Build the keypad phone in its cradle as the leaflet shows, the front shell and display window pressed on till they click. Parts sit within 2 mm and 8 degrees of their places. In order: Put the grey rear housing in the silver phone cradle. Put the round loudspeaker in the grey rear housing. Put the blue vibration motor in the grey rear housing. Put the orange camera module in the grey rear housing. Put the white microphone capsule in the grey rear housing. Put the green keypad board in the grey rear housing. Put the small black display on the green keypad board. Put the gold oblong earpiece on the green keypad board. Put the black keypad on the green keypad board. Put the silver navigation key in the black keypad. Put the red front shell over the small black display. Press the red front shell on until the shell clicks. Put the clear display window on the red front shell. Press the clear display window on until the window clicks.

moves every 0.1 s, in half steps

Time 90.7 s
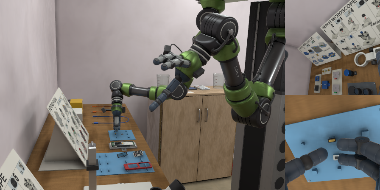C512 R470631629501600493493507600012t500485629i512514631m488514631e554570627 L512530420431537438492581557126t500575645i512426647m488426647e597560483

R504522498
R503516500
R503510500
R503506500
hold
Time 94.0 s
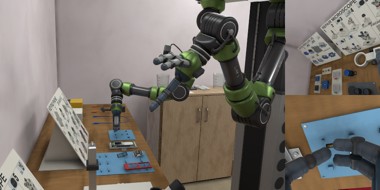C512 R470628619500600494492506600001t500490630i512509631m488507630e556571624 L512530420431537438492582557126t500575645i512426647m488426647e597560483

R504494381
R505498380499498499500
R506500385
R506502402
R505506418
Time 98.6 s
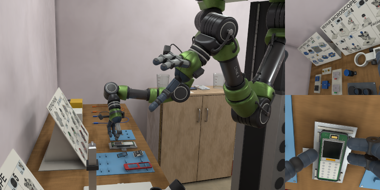C512 R471627588499600495459504591038t500472629i512527631m488527630e553570615 L512530420431537438492581557126t500575645i512426647m488426647e597560483

R521480489503422541500
R524484489505424551500
R526488486506424555500
R526490486512424555500
R526492483517422552500
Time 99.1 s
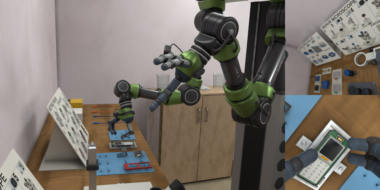C512 R475623585465593489417474550038t500472629i512527631m488527630e565574614 L513530420431537438492581557126t500575645i512426647m488426647e597560483

R525494482524420547500
R526496481530418541500
R528498479535418535500
R528498479538418530500
R529498481541418524500
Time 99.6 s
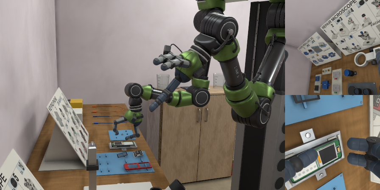C512 R480622581448583482417446488038t500472629i512527631m488527630e577576615 L512530420431537438492581557126t500575645i512426647m488426647e597560483

R526498481542416517500
R526500481543416510500
R525498479543414504500
R525498479541414500500
R525498479539414493500
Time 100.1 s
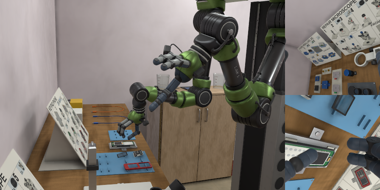C512 R485622577456587477448454428038t500472629i512527631m488527630e579576615 L512530420431537438492581557126t500575645i512426647m488426647e597560483

R523498481539414487500
R522498479536414479500
R521500481533414473500
R519498479529414469500
R521500481526414467500
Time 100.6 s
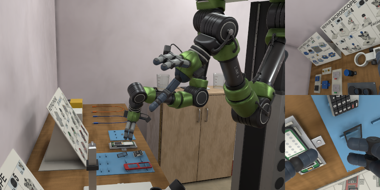C512 R489622573485597481499480402038t500472629i512527631m488527630e574576610 L512530420431537438492581557126t500575645i512426647m488426647e597560483

R521498481519412471500
R522500479512410476500
R525500479505406486500
R525502479501404490500
R526502481497404494500
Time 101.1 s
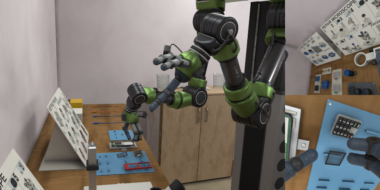C512 R494623569511599488559484421038t500472629i512527631m488527630e572575608 L512530420431537438492581557126t500575645i512426647m488426647e597560483

R525504479496404496500
R525504479496404496500
R525508479497406494500
R522510482498410496500
R521512484498418496500
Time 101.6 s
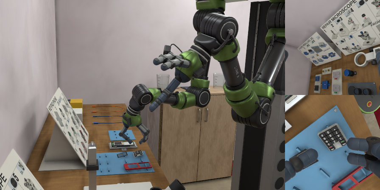C512 R499624565521598497595479477038t500472629i512527631m488527630e576576611 L512530420431537438492581557126t500575645i512426647m488426647e597560483

R517514488498428496500
R512514490498440496500
R510516493500456497500
R507516496499470499500
hold
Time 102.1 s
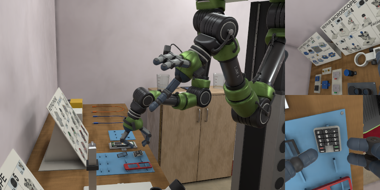C512 R501627563523597505596477513038t500472629i512527631m488527630e578576612 L512530420431537438492581557126t500575645i512426647m488426647e597560483

R504504498
R504500498500498500500
hold
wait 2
R501500499
R501502499
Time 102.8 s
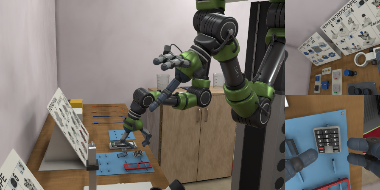C512 R501628563523597505596477515038t500472629i512527631m488527630e578576612 L512530420431537438492581557126t500575645i512426647m488426647e597560483

R501514499
R501526499
R504532498
R504530498
R504522498
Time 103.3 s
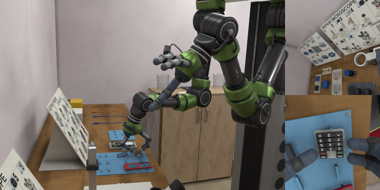C512 R501633563523597505596477515038t500472629i512527631m488527630e578576612 L512530420431537438492581557126t500575645i512426647m488426647e597560483

R503516500
R503510500
R503508500
hold
hold
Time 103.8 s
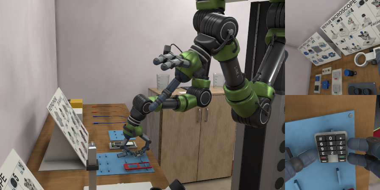C512 R501635563523597505596477515038t500472629i512527631m488527630e578576612 L512530420431537438492581557126t500575645i512426647m488426647e597560483

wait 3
Rt500505500i500495500m500495500
hold
Ri500495500m500495500
Rt500505500i500495500m500495500
Rt500502500i500498500m500499500
Rt500502499i500498499m500499499
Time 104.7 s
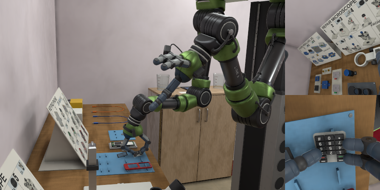C512 R501635563523597505596477515027t500477629i512521631m488522630e578576612 L512530420431537438492581557126t500575645i512426647m488426647e597560483

hold
Rt500503499i500497499m500497499
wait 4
R501502499
hold
hold
hold
R503492500
R503480500
R503466500499506501500
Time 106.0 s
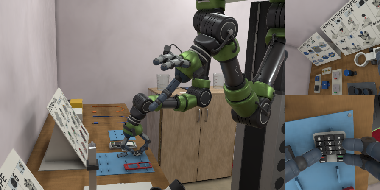C512 R500634563523597505596477515027t500477630i512521631m488521631e578576612 L512530420431537438492581557126t500575645i512426647m488426647e597560483

R501460501497516503500
R499456507499534507500
R496458519500548508500
R490464534503564511500
R483472547503576511500
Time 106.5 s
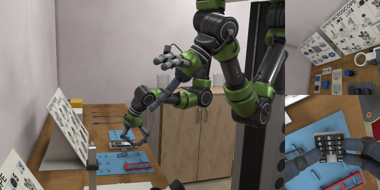C512 R499625566519598499598481490027t500477630i512521631m488521631e579576613 L513530420431537438492581557126t500575645i512426647m488426647e597560483

R477482560506586514500
R474488566508592515500
R473496570510596515500
R471500569512596514500
R473508565515592511500
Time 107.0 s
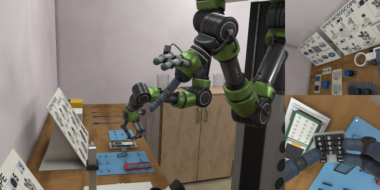C512 R492623581505600495567493426027t500477630i512521631m488521631e578576613 L512530420431537438492581557126t500575645i512426647m488426647e597560483

R475514559514586508500
R481524547514574505500
R486530536513564504500
R494532521510546504500
R498528511509532503500
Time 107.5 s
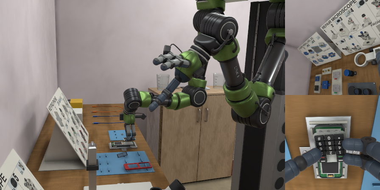C512 R488629590501600503524502403027t500477630i512521631m488521631e572575610 L512530420431537438492581557126t500575645i512426647m488426647e597560483

R502518504504518501500
hold
hold
hold
R503506500500498500500
R503512500501498499500
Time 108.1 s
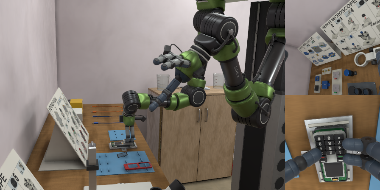C512 R488630590501600504518504402027t500477630i512521631m488521631e570575610 L512530420431537438492581557126t500575645i512426647m488426647e597560483

R503514500
R503512500
R504508498
R504506498
R504504498t500504498i500498499m500498500
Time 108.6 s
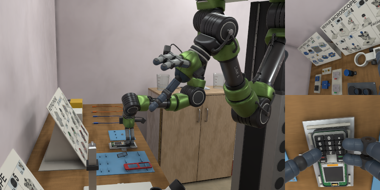C512 R488633590501600504519504402027t500477630i512521631m488521631e570575610 L512530420431537438492581557126t500575645i512426647m488426647e597560483

R503502500
hold
hold
hold
hold
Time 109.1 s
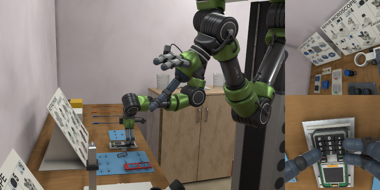C512 R488633590501600504519504402027t500477629i512521631m488521631e570575610 L512530420431537438492581557126t500575645i512426647m488426647e597560483

hold
hold
hold
R503500500
hold
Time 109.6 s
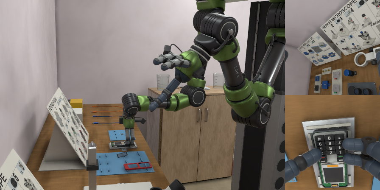C512 R488633590501600504519504402027t500477629i512521631m488521631e570575610 L512530420431537438492581557126t500575645i512426647m488426647e597560483

hold
hold
hold
R503500500
hold
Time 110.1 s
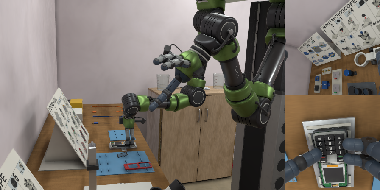C512 R488633590501600504519504402027t500477629i512521631m488521631e570575610 L512530420431537438492581557126t500575645i512426647m488426647e597560483

hold
hold
hold
Rt500502499i500499499m500499499
Rt500501500i500499500m500499500
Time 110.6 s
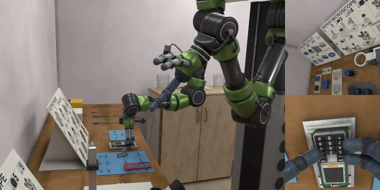C512 R488633591501600504519504402027t500477629i512521631m488521631e570575610 L512530420431537438492581557126t500575645i512426647m488426647e597560483

Rt500499500i500501500m500501500
Rt500497500i500503500m500503500
Rt500496500i500504500m500504500
Rm500504500
Rm500502500
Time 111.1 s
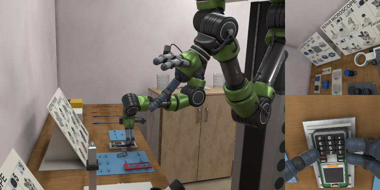C512 R488633591501600504519504402034t500474629i512525631m488525631e570575610 L512530420431537438492581557126t500575645i512426647m488426647e597560483

hold
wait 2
R503488500t500508500i500495500m500494500
R503476500499502501500t500510500
R504470501497514506500t500505500i500495500
R504472501498528511500t500505500i500495500m500494500
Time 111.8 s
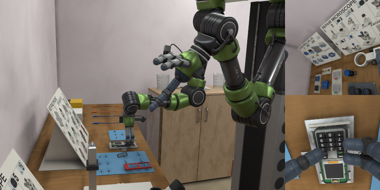C512 R488630591501600504517503402022t500481630i512521631m488520631e570575610 L512530420431537438492581557126t500575645i512426647m488426647e597560483

R503476506492542520500i500495500m500495500
R503476508488550530500t500501499i500499499m500499499
R503476517482558540500t500503499i500498499m500498499
R502478524476564546500t500501500i500498500m500498500
R503482532471570546500t500502499i500498499m500497499
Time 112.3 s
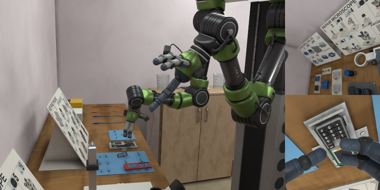C512 R488625593478598497481493402015t500484629i512517630m488516630e576576613 L512530420431537438492581557126t500575645i512426647m488426647e597560483

R501486537468574544500t500504498i500496499m500496499
R497490541463578537500t500500501i500499500m500499500
R496492543460580528500t500499501m500501501
R493496546457582523500
R493498546455582516500
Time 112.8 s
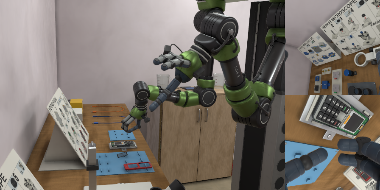C512 R486623601451587493438460433013t500485629i512515630m488515631e586577618 L512530420431537438492581557126t500575645i512426647m488426647e597560483

R493500548454582512500
R493500548451582506500
R493500548451582503500
R492500550450582498500
R490498548450580495500
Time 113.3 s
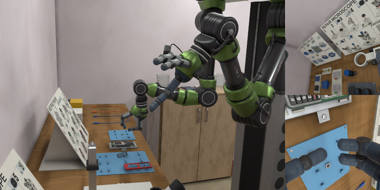C512 R484623611443582495418443490014t500484629i512515630m488515631e588577618 L512530420431537438492581557126t500575645i512426647m488426647e597560483

R490498548452580490500
R489500547453580486500
R490502546454580482500
R490504546457580476500
R490506543461580469500
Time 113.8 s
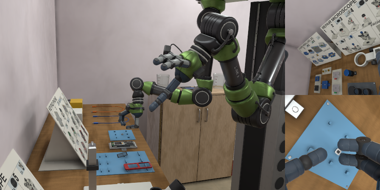C512 R481623621449586498428459555014t500484629i512515630m488515631e583577619 L512530420431537438492581557126t500575645i512426647m488426647e597560483

R490510540463578460500
R490516534467574453500
R491520527474568449500
R494520521480560448500
R495520514486552454500
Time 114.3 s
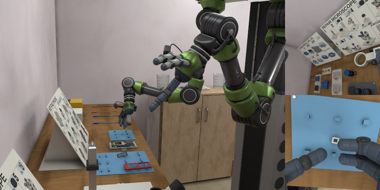C512 R479627629478597496463495593014t500484629i512515630m488515631e568575623 L512530420431537438492581557126t500575645i512426647m488426647e597560483

R497518509490546461500
R502520504493536472500
R503518503497526483500
R504514501500514492500
R503506500
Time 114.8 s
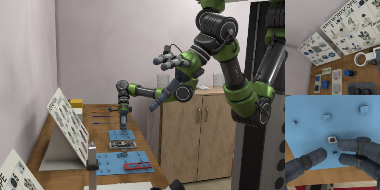C512 R479631631500600493492507599014t500484629i512515630m488515631e562573626 L512530420431537438492581557126t500575645i512426647m488426647e597560483

R501500499500502500500
hold
hold
hold
R506512500500490500500
R506522500500482500500
